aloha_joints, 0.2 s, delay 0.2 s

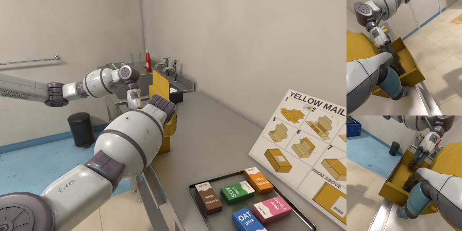R joints 86 37 -65 85 92 -71 -46, 757 -94 25, 0 -4 -100, 8 100 -4, 63, tips 22 17 153, 30 100 155, 6 100 154. L joints 73 31 -41 85 83 -87 -53, 752 120 39, 1 2 -100, 1 100 2, 32, tips 22 -33 152, 30 -84 154, 6 -85 154. Torso joints 482. Base. Camera 579 -737 523, 36 81 -46, 91 -41 -2
[1.280, 0.549, -0.720, 1.488, 1.443, -1.519, -0.930, 0.27, 0.022, -0.033, 0.152, 0.030, -0.084, 0.154, 0.006, -0.085, 0.154, 1.495, 0.647, -1.130, 1.488, 1.614, -1.234, -0.803, 0.53, 0.022, 0.017, 0.153, 0.030, 0.100, 0.155, 0.006, 0.100, 0.154, 0.482, 0.000, 0.000, 0.000]

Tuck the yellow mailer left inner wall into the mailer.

[1.292, 0.543, -0.744, 1.479, 1.410, -1.529, -0.924, 0.21, 0.022, -0.037, 0.152, 0.030, -0.083, 0.153, 0.006, -0.083, 0.154, 1.498, 0.639, -1.149, 1.481, 1.587, -1.240, -0.796, 0.54, 0.022, 0.017, 0.153, 0.030, 0.104, 0.155, 0.006, 0.099, 0.154, 0.481, 0.000, 0.000, 0.000]
